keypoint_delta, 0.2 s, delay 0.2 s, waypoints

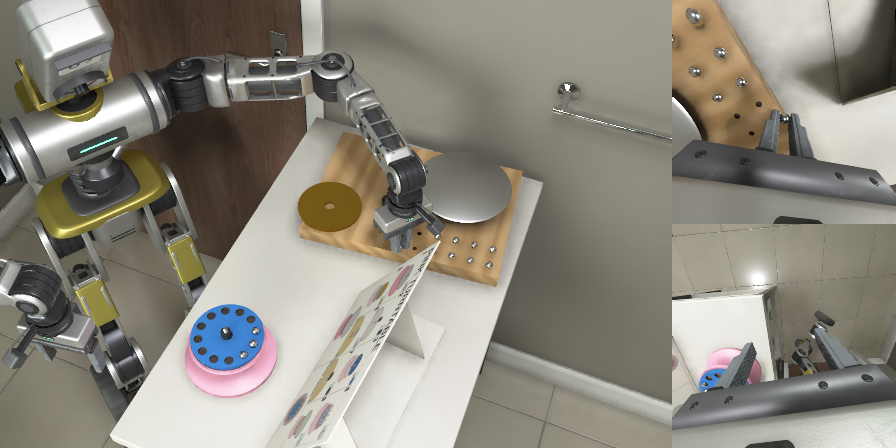R -455 1135 639, 0 100 0, -97 0 25, 82. L 126 1233 960, 0 100 0, -87 0 -50, 14. Base. Camera 1307, -1 77 64, 100 1 0

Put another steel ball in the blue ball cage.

R499500501501499497501500498 L372476421503501503495501498 B500500500
